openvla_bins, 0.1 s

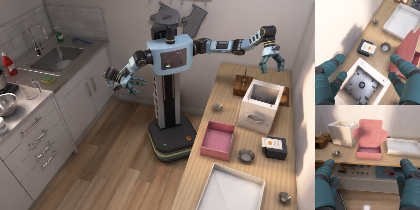R -106 -105 1580, 91 42 -1, -29 61 -73, 112, tips 19 -66 131, 19 66 131, -19 66 131, -19 -66 131. L 661 -200 1437, 13 99 4, -99 13 -4, 79, tips 19 48 132, 19 -48 131, -19 -48 131, -19 48 131. Base. Camera 1306, -7 -76 -65

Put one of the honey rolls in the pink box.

128 128 128 128 128 128 255 128 128 128 128 128 128 128 128 128 128 128 128 138 126 145 128 122 123 181 128 128 128 128 128 128 128 128 128 128 128 128 128 128 128
